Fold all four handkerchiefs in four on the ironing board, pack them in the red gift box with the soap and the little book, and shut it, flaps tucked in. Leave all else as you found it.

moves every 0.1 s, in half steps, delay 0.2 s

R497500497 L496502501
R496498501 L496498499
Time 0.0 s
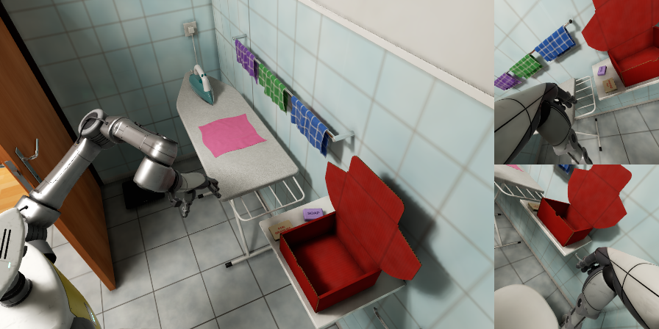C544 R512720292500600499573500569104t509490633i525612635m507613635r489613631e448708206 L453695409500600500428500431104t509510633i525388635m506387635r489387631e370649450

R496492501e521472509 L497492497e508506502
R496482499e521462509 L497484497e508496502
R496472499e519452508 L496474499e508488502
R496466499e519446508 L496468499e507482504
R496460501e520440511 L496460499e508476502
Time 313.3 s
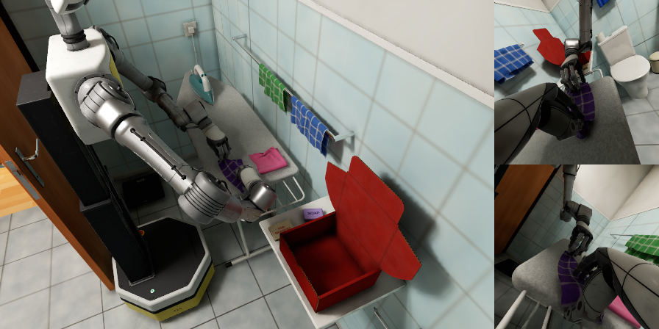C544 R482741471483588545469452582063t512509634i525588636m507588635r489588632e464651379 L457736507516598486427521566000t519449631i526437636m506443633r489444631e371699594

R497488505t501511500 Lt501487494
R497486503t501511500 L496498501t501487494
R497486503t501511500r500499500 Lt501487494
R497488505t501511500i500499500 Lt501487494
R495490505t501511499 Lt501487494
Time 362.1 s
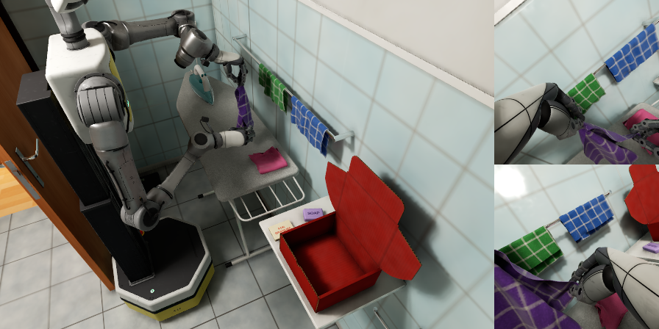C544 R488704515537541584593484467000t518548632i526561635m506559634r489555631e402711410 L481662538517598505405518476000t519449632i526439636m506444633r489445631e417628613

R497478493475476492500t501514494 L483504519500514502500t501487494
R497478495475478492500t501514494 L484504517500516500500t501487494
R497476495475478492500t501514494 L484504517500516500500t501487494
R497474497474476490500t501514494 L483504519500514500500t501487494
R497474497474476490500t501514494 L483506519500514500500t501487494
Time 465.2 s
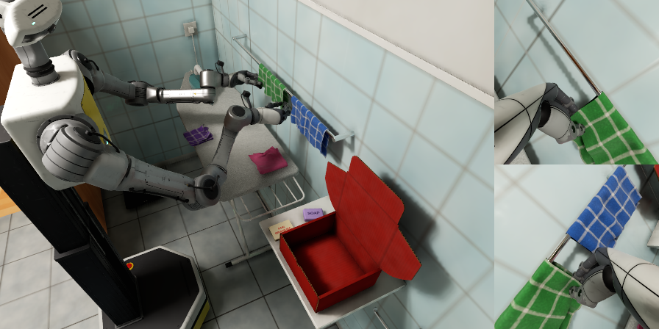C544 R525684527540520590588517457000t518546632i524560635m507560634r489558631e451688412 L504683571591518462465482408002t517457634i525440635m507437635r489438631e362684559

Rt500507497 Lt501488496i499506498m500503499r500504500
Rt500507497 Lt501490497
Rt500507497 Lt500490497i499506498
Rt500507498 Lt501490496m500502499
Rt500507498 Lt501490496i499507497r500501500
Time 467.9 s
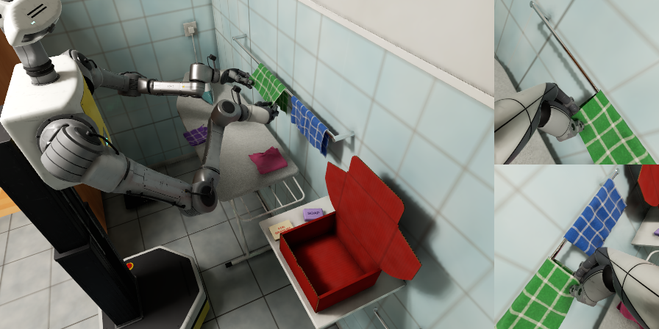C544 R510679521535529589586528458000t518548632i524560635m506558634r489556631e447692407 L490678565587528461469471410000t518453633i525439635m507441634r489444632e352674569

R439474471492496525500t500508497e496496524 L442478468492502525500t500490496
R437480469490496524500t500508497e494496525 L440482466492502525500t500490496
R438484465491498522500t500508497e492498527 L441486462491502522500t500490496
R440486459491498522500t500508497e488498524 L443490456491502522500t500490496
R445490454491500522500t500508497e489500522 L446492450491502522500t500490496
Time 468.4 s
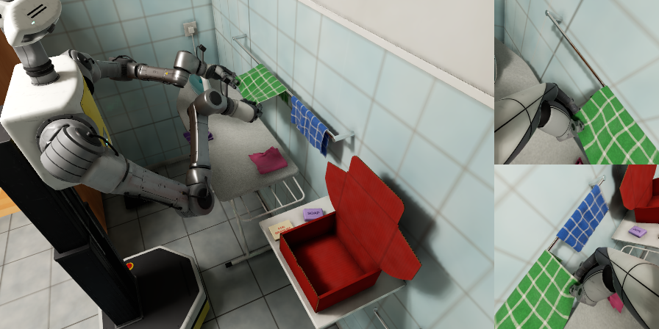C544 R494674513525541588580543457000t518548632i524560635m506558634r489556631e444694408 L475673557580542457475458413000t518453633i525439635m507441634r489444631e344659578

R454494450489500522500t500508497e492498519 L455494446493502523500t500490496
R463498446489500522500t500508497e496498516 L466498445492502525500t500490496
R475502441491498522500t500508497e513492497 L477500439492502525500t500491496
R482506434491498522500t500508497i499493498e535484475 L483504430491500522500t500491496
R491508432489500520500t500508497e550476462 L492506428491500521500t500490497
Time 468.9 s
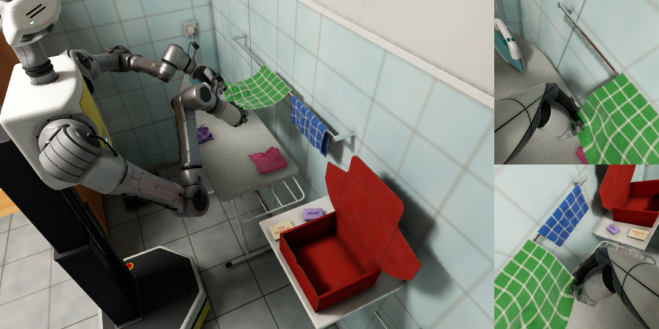C544 R482673498514553584570555454000t518548632i524561635m506558634r489556631e442696407 L463673543570554453486446417000t518453633i525440635m507441634r489444632e346652581

R497508434492500519500t500508497e553474457 L498508430494502519500t500490497
R502508447492500515500t500508497e541478466 L502506447494502515500t500490497e545514490
R502504466496500509500t500508497e526482484 L502504464495502511500t500491496e529520488
R500502484t500508497 L500502482t500491496
R497500493498500501500t500508497 L498502491t500491496
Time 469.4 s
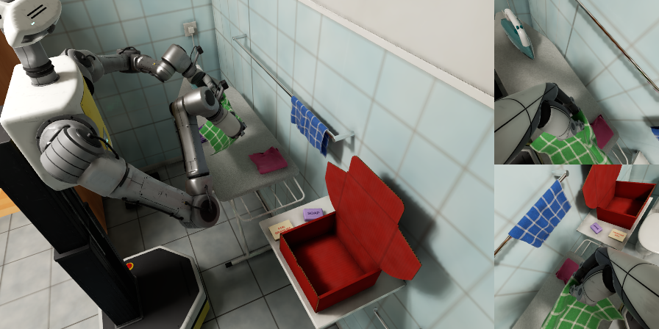C544 R481675485507559581562560450000t518548632i524560635m506558634r489556631e451692396 L463675529562560449493440421000t518453633i525439635m507441634r489444631e358655579

Rt500508497 Lt500490497i498509498
Rt500508497 Lt500490497
Rt500508497 Lt501490496
Rt500508497 Lt501489496i499509497m500502500r500501500
Rt500508497 Lt501488496r500502500
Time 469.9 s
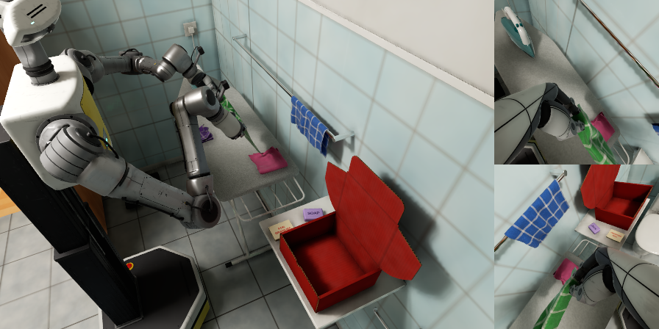C544 R481675485507560580562560450000t518548632i524560635m506558634r489556631e451692395 L463675529562560449493440421000t518454634i525440636m507441634r489444631e359656578

Rt500508497 Lt501488496
Rt500508497 Lt501488495m499503499
Rt500508497 Lt501488495i498510496
Rt500508497 Lt501488495m500503499
Rt500508497 Lt501488496
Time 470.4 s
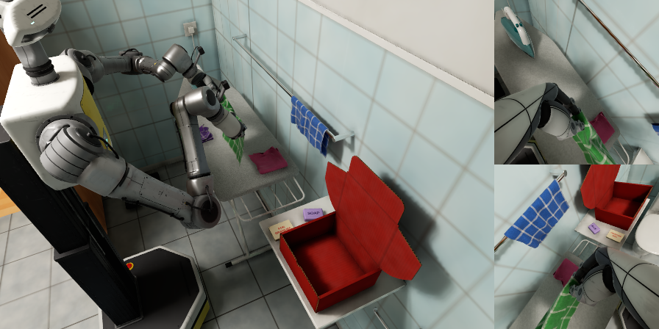C544 R481675485507560580562560450000t518548632i524560635m506558634r489556631e452692395 L463675529562560449493440421000t518453634i526441636m506442634r489446631e359656578

Rt500508497 Lt501488496
Rt500508497 Lt501488496
Rt500508497 Lt501488495
Rt500508497 Lt501488495r500501500
Rt500508497 Lt501488495
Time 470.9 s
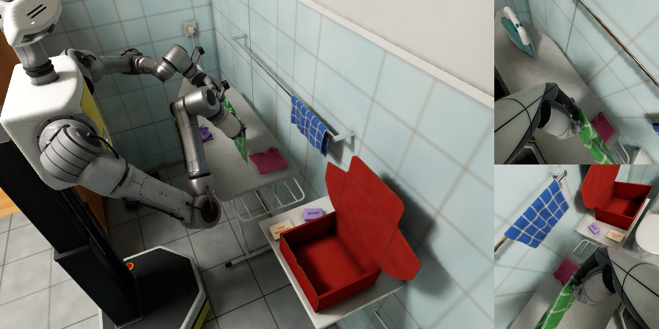C544 R481675485507560580562560450000t518548632i524560635m506558634r489556631e451692395 L463675529562560449493440421000t518453634i526440636m507442634r489446631e359656578

Rt500508497 Lt501488495
Rt500508497 Lt501488495
Rt500508497 Lt501488495
Rt500508497 Lt501488496
Rt500508497 Lt501488496
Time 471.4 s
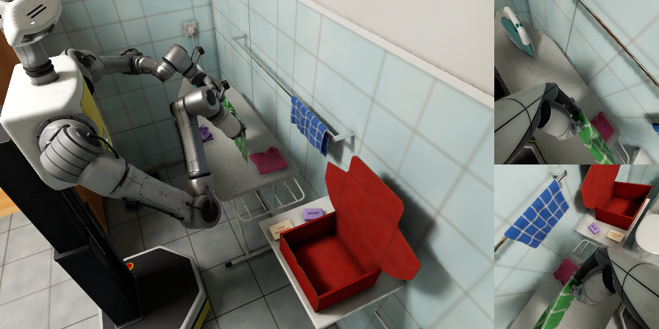C544 R481675485507560580562560450000t518548632i524560635m506558634r489556631e451692395 L463675529562560449493440421000t518453633i526441636m507442634r489447631e359656578

Rt500508497 Lt501488496
Rt500508497 Lt501488495
Rt500508497 Lt501488495
Rt500508497 Lt501488495
Rt500508497 Lt501488496
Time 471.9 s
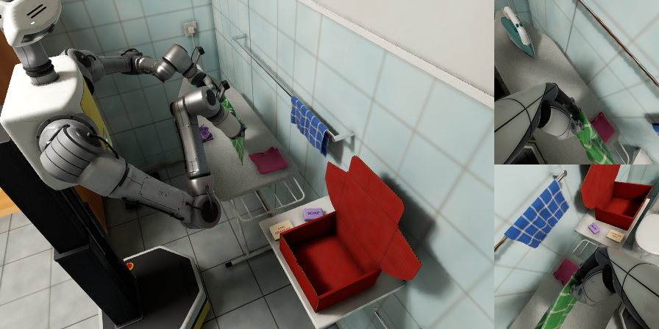C544 R481675485507560580562560450000t518548632i524560635m506558634r489556631e451692395 L463675529562560449493440421000t518453634i526441636m507442634r489447631e359656578

Rt500508497 Lt501488496
Rt500508497 Lt501488495
Rt500508497 Lt501488495
Rt500508497 Lt501488495
Rt500508497 Lt501488496
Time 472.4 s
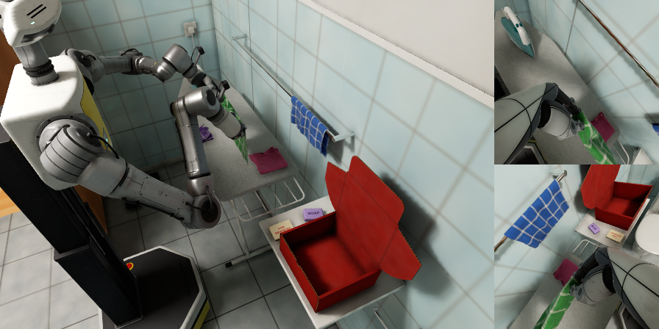C544 R481675485507560580562560450000t518548632i524560635m506558634r489556631e451692395 L463675529562560449493440421000t518453634i526441636m507442634r489447631e359656578

Rt500508497 Lt501488496
Rt500508497 Lt501488495
Rt500508497 Lt501488495
Rt500508497 Lt501488495
Rt500508497 Lt501488496
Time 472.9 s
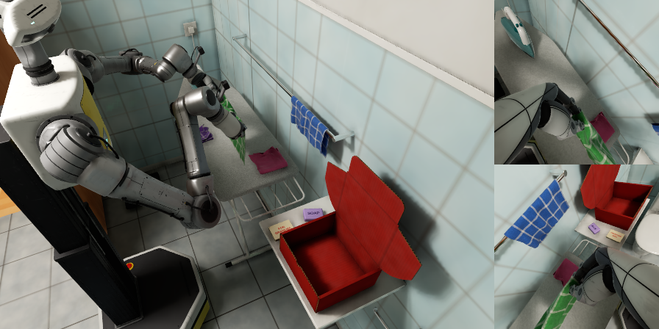C544 R481675485507560580562560450000t518548632i524560635m506558634r489556631e451692395 L463675529562560449493440421000t518453634i526441636m507442634r489447631e359656578

Rt500508497 Lt501488496
Rt500508497 Lt501488495
Rt500508497 Lt501488495
Rt500508497 Lt501488495
Rt500508497 Lt501488496
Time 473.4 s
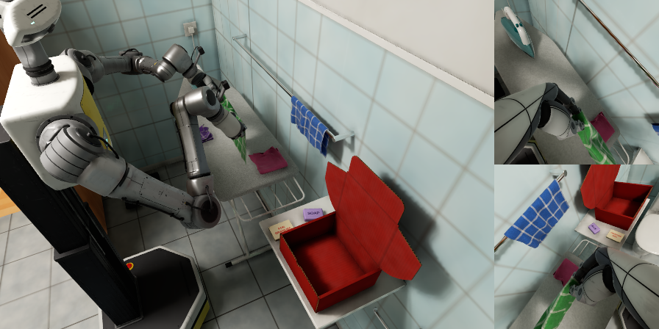C544 R481675485507560580562560450000t518548632i524560635m506558634r489556631e451692395 L463675529562560449493440421000t518453634i526440636m507442634r489447631e359656578

Rt500508497 Lt501488496
Rt500508497 Lt501488495
Rt500508497 Lt501488495
Rt500508497 Lt501488495
Rt500508497 Lt501488496
Rt500508497 Lt501488496
Rt500508497 Lt501488495
R499500496t500508497 Lt501488495
R498502491t500508497e510490502 L498500489t501488495e499514494
R500502484500500502500t500508497e518486492 L500502484500500502500t501488496e508528485
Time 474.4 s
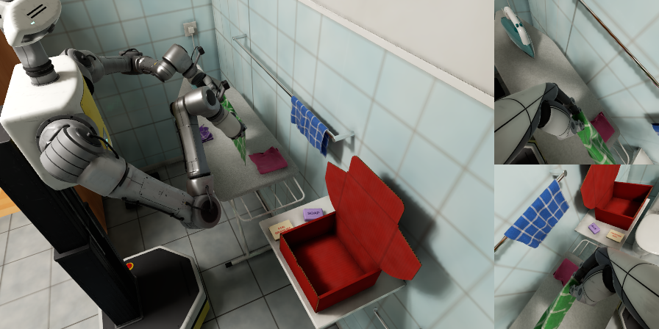C544 R481675485507560580562560450000t518548632i524560635m506558634r489556631e452692395 L463675529562560449493440421000t518453634i526440636m507442634r489447631e359656578

R500502473499500504500t500508497e525482481 L500502473499500504500t501488496e517532481
R500502465499498506500t500508497e529480472 L500504463499500506500t501488495
R498504456498498508500t500508497e529476464 L499504452499500506500t501488495
R497506450496500509500t500508497e528476457 L498508448498500508500t501488495
R494510445496500509500t500508497r500499500e523478454 L494510445496500509500t501488496
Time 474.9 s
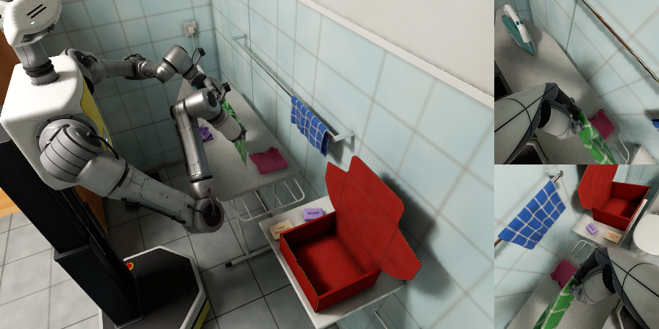C544 R481676480505561579561561449000t518548632i524560635m506558634r489556631e456689386 L463676524560561448495439421000t518453634i526440636m507442634r489447631e366662574

R490512444496498509500t500508497e519482455 L491512442495500511500t501488496
R488514448495498511500t500508497e513484460 L488514446495500511500t501488495
R484516453495500511500t500508497e510486467 L485516451497500512500t501488495
R480518461495500511500t500508497e508488473 L479518458497500512500t501488495
R477518468495498511500t500508497e508488481 L475518465495500511500t501488496
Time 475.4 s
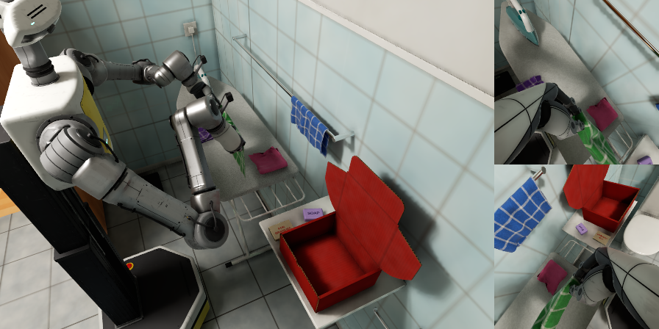C544 R479679465499564577554565447000t518548632i524560635m506558634r489555631e459686371 L460679510554565446501435424000t518453634i526440636m507442634r489447631e375665569

R471518473495498513500t500508497e511486486 L471520473495500511500t501488496
R466522478492500515500t500508497e512484491 L467522476494500515500t501488495
R460526478492500519500t500508497e512484494 L458524476494500517500t501488495
R459528480492498519500t500508497e509488496 L458528478492500519500t501488495
R467532482494498519500t500508497e503498503 L467532482492500519500t501488496
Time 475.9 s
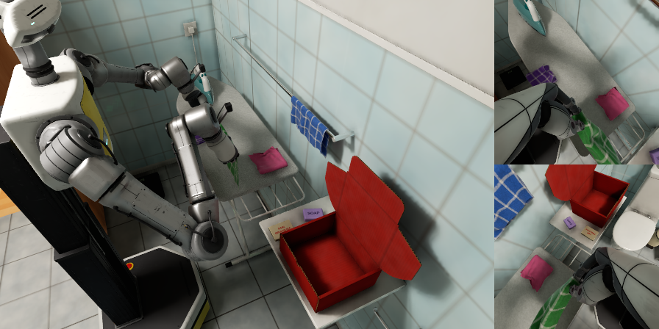C544 R471685459491568573546568443000t518548632i524560635m506558634r489555631e460683363 L452685503547568443510432427000t518453634i526440636m507442634r489447631e375669567

R482536490494500515500t500508497e500506508 L484536490494500515500t501488496
R502540499t500508497 L502542499t501488495
R519542505t500508497 L519542505t501488495
R529536509500500498500t500508497 L529534509502502499500t501488495
R535530510501500494500t500508497 L532528512503500495500t501488496
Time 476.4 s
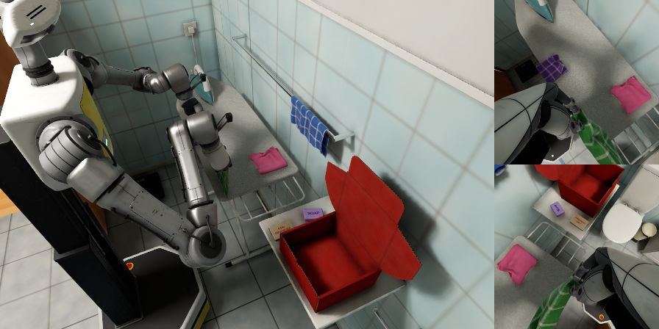C544 R467694458484569570539570440000t518548632i524560635m506558634r489555631e458684360 L449694501540569440516430430000t518453634i526440636m507442634r489447631e373673565

R538526513504500493500t500508497 L538526515503500495500t501488496
R542522514504500493500t500508497 L540524515503500495500t501488495
R544520514503500495500t500508497 L542520514502500492500t501488495
R541522516503500495500t500508497 L542520514502498492500t501488495
R541522516503502495500t500508497 L541520516t501488496
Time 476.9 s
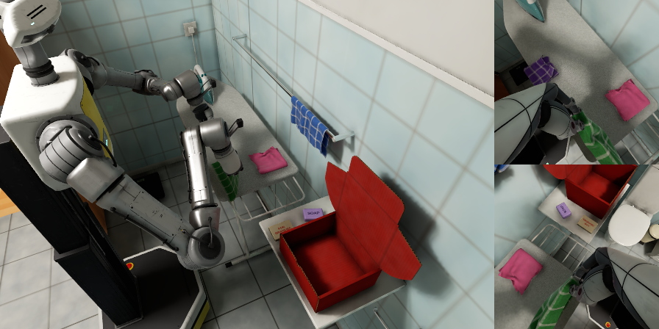C544 R479702462486569571543569442000t518548632i524560635m506558634r489555631e458684360 L460702506542569441513431429000t518453634i526440636m507442634r489447631e373674564

R542520514501502494500t500508497 L540520515503500497500t501488496
R542518514t500508497e518488529 L542518514503500497500t501488495
R540518515503500497500t500508497 L540518513t501488495
R536516513503500497500t500508497 L536516513501498496500t501488495
R531514509t500508497 L531514509t501488496
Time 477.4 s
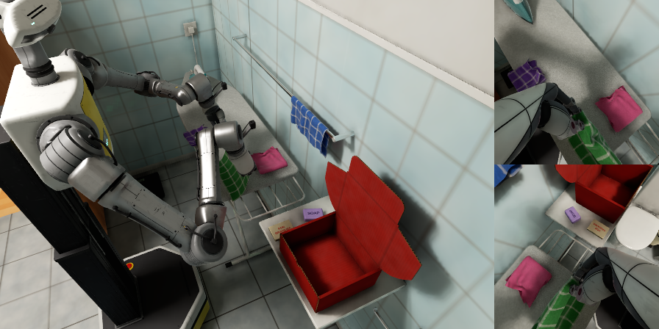C544 R489706467488568572544568442000t518548632i524560635m506558634r489555631e460683363 L470706511544569442511432428000t518453634i526440636m507442634r489447631e377674562

R523510507t500508497 L523510507503500497500t501488496
R517506506t500508497 L517506506t501488496
R512504503t500508497 L510504502t501488495
R506502499500502498500t500508497 L506502499t501488495
Rt500508497 Lt501488495
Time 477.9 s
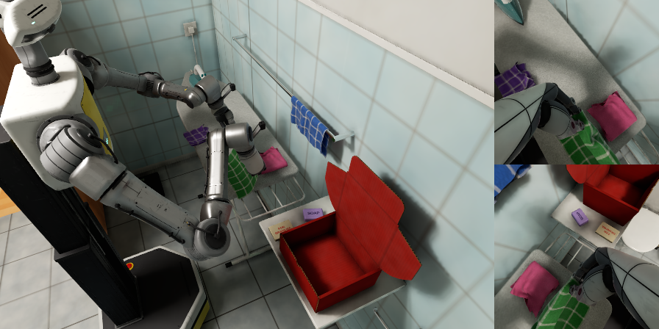C544 R496710470489568573545569443000t518548632i524560635m506558634r489555631e461682365 L478710514545568443510432427000t518453634i526440636m507442635r489447631e379674561

R499502496500500498500t500508497 Lt501488496
Rt500508497 Lt501488496
Rt500508497 Lt501488496
Rt500508497 Lt501488495
Rt500508497 Lt501488495
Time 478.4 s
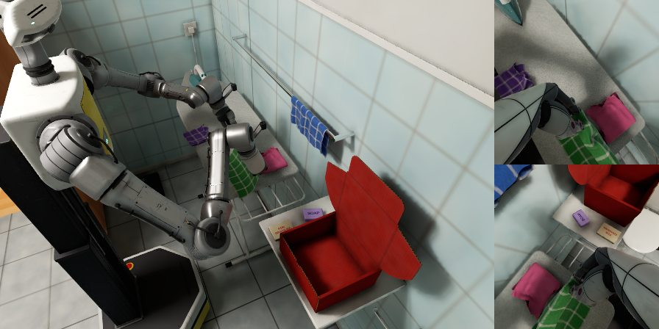C544 R497710470490568573546568443000t518548632i524560635m506558634r489555631e461682365 L478710514546568443510432427000t518453634i526440636m507442635r489447631e379675561

Rt500508497 Lt501488495
Rt500508497 Lt501488496
R500500498t500508497 L499502496t501488496
R504504499t500508497 L503504497t501488495e503494505
R508510500t500508497 L509510498t501488495
R514520501500500502500t500508497 L514518501500500502500t501488495m500504499
R516526502499500504500t500508497 L516528502497500503500t501488496
R515532499499502504500t500508497 L513532499t501488496
R509534498499502504500t500508497 L507534497499500504500t501488495
